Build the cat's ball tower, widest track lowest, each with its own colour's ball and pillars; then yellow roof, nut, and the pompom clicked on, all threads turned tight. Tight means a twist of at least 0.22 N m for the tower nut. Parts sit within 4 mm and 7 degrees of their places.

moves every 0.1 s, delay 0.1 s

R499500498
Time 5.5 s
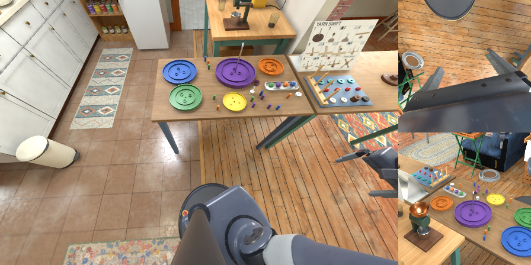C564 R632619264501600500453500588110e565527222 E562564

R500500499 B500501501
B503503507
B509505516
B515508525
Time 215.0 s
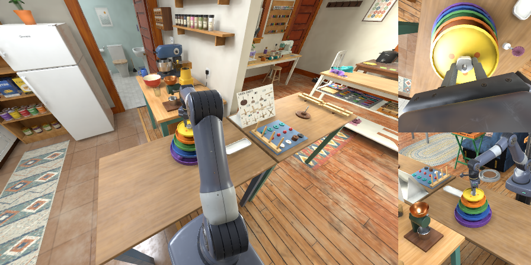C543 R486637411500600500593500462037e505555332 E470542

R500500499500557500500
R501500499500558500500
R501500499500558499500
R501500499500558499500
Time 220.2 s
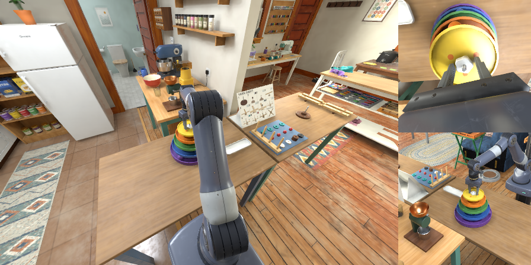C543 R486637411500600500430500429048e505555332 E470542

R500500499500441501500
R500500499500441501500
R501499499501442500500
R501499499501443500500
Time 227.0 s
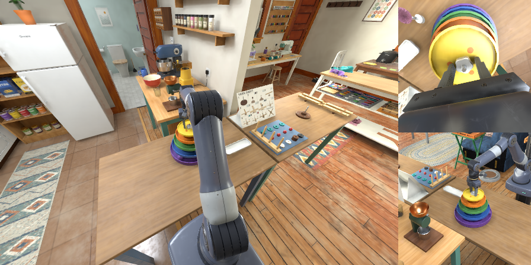C543 R486637411500600500403500475048e505555332 E470542

R501499499500442500500
R501499499500443501500
R501499499500442501500
R500499499501442500500
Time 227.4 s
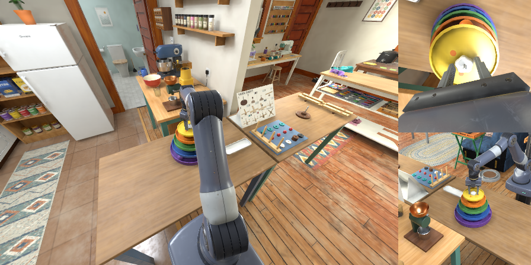C543 R486637411500600500456500410048e505555332 E470542

R500500499501442500500
R501499499500443501500
R501499500500442501500
R501499500500442500500
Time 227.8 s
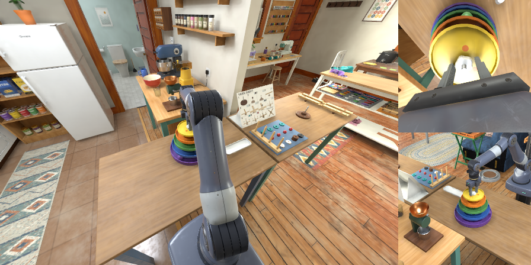C543 R486637411500600500540500408048e505555332 E470542

R500500499500444500500
R500500499500454501500
R501499499500464501460
R501499499501481500460
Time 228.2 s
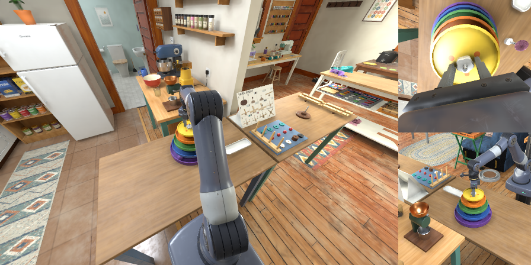C543 R486637411500600500594500465048e505555332 E470542

R501499499501494500460
R500499499500499500462
R500499499500502500500
R500499499500513500500
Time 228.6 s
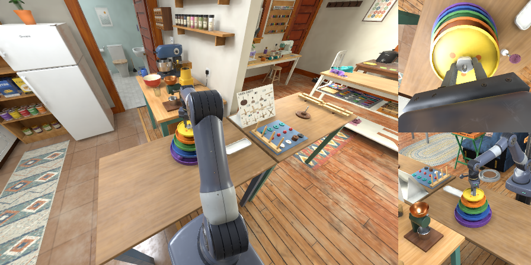C543 R487637411500600500598500482037e505555332 E470542

R500499499500527500500
R500499499500542500500
R500499499500552500500
R500499498500556500500
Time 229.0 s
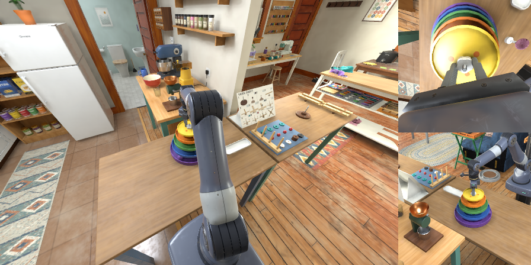C543 R486637411500600500584500447037e505555332 E470542

R500499498500557500500
R500499499499558500500
R500499499499559500500
R500499499499558499500
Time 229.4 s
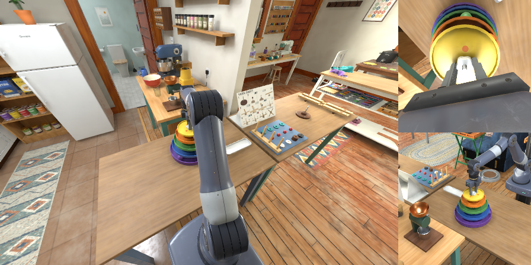C543 R486637411500600500516500401037e505555332 E470542

R500499499499558499500
R500499499499558500500
R500499499499558500500
R500499499499558500500
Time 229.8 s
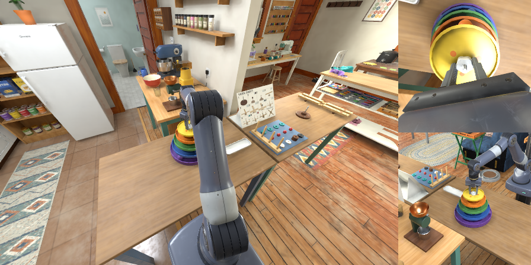C543 R486637411500600500435500424037e505555332 E470542

R500499499499558500500
R500499499499558500500
R500499499499558500500
R500499499499557500500
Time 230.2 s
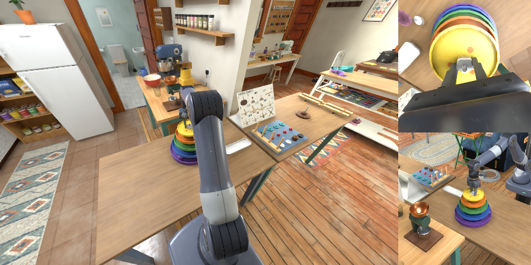C543 R486637411500600500400500500037e505555332 E470542

R500499499499559500500
R500499499499558500500
R500499499499557500500
R500499499499558500500
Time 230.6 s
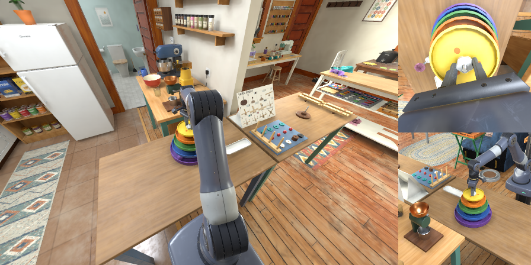C543 R486637411500600501435499576037e505555332 E470542

R500499499499559500500
R500499499499558500500
R500499499499558500500
R500499499499558500500
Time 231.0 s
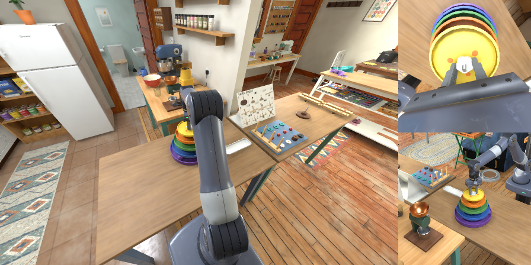C543 R486638411500600501516499599037e505555332 E470542

R500499499499556500500
R500499499499546500500
R500499499499535500500
R500499499499520500500
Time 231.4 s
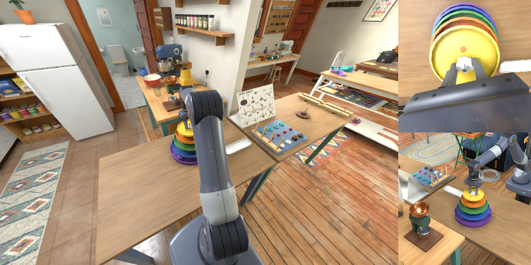C543 R486638411500600501581499558037e505555332 E470542

hold
hold
hold
R500499499499500501511
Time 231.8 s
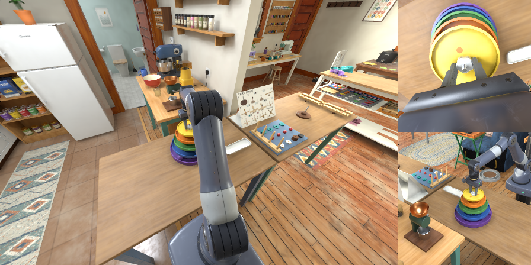C543 R486638411501600501590499543037e505555332 E470542

hold
hold
hold
R501500499500492500500
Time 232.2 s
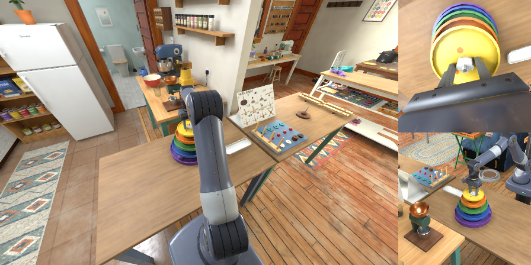C543 R486637411500600500590500543048e505555332 E470542

R501500499500480500500
R501499499500466500500
R500499499500452500500
R500499499500445500500
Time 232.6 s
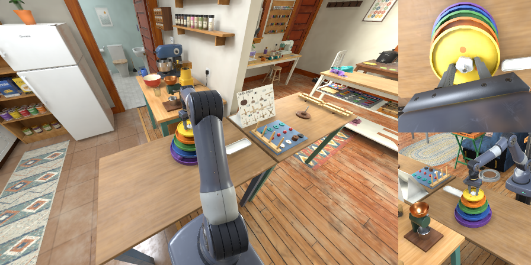C543 R486638411500600500575500567048e505555332 E470542

R500499499500442501500
R501499499500442501500
R501500499500443501500
R501500499500442500500
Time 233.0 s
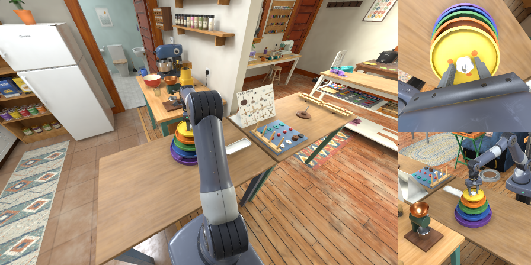C543 R486637411500600500501500600048e505555332 E470542

R501499499500442500500
R500499499500441501500
R500499499500442501500
R501499499500443501500
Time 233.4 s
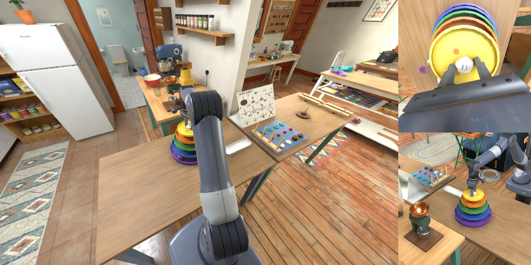C543 R486638411500600500424500565048e505555332 E470542

R501499499500442501500
R501499499501442500500
R500500499501442500500
R500499499500442500500
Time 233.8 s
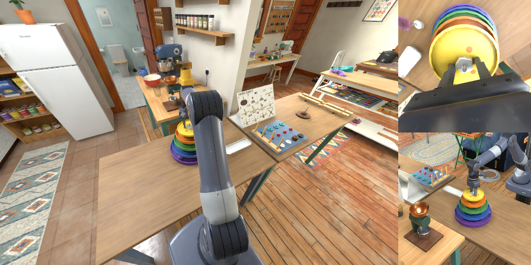C543 R486638411500600500401500485048e505555332 E470542

R501499499500442501500
R501499499500442501500
R501499499500442500500
R500499499500442500500
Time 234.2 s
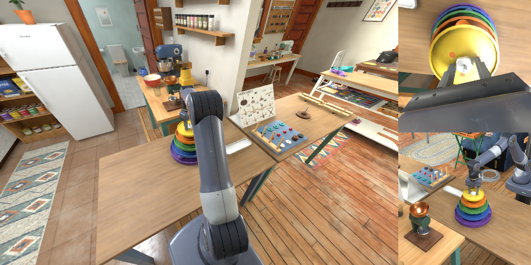C543 R486638411500600500447500415048e505555332 E470542

R500499499500443501500
R501500499500442501500
R501500499501443500500
R501499499501442500500
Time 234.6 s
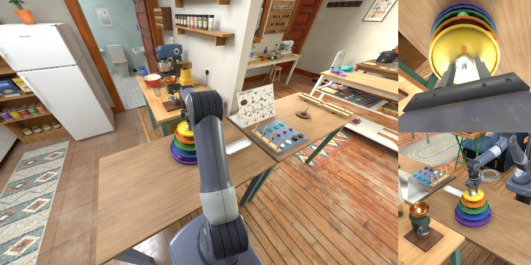C543 R486638411500600499530500405048e505555332 E470542

R500498499500442501500
R500499500500448501500
R501500500500459500500
R501500499500472500460
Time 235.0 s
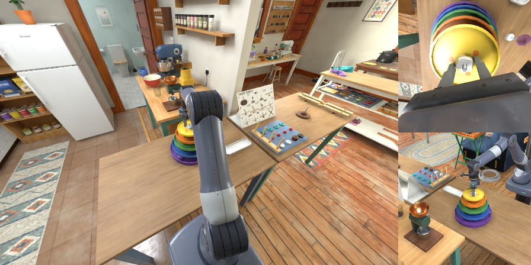C543 R486638411500600500591500458048e505555332 E470542

R500499499500488500460
R500499499501497500460
R500499499501500500461
R500499499
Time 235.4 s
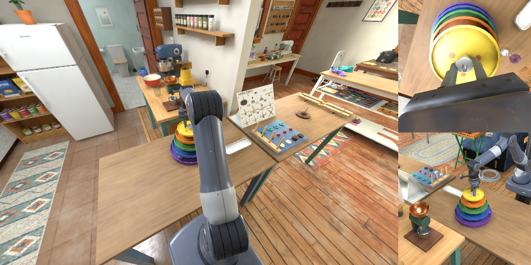C543 R486638411501600500598499482038e505555332 E470542

hold
R500499499500508501500
R500499499500520501500
R500499499500535500500
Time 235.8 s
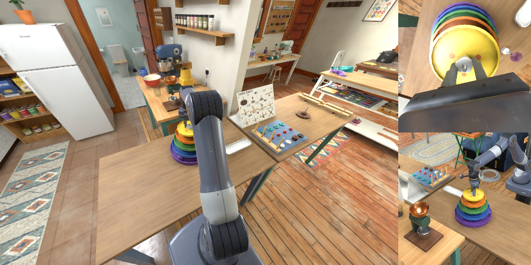C543 R486638411501600500596499474037e505555332 E470542

R500499499500549500500
R500499499500557500500
R500499499500559500500
R500499499500559500500
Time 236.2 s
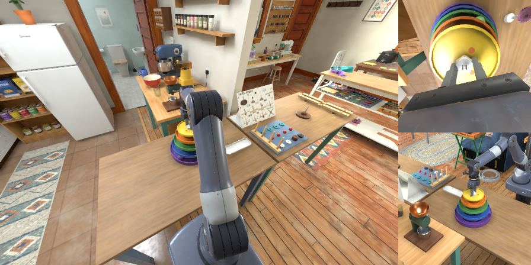C543 R486638411500600500554500416037e505555332 E470542

R500499499500560499500
R500499499500559499500
R500499499500559499500
R500499499499560499500
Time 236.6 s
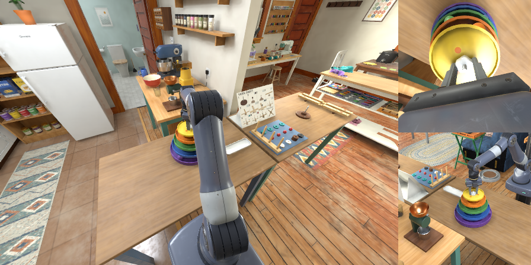C543 R486638411500600500469500405037e505555332 E470542

R500499498499559499500
R500499498499559499500
R500499498499559499500
R500499498499559499500
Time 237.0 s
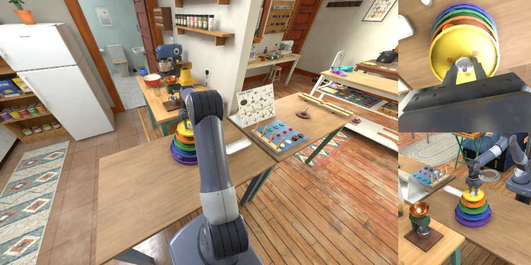C543 R486638411500600500407500463037e505555332 E470542

R500499498499559499500
R500499498499560499500
R500499498499560499500
R500499498499561499500
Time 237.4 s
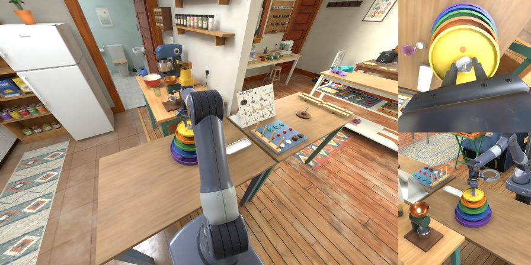C543 R486638411500600501412499548037e505555332 E470542

R500499499499560499500
R500499499498554500500
R500499499498544500500
R500499499499530500500
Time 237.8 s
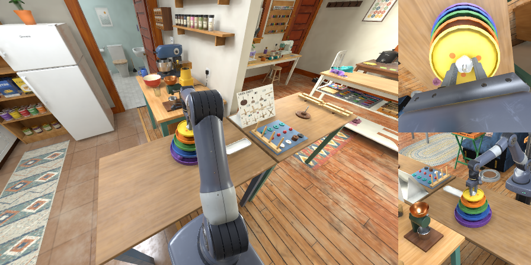C543 R487638411500600501474499597037e505555332 E470542

R499499499499515500500
hold
hold
R500499499499501500511
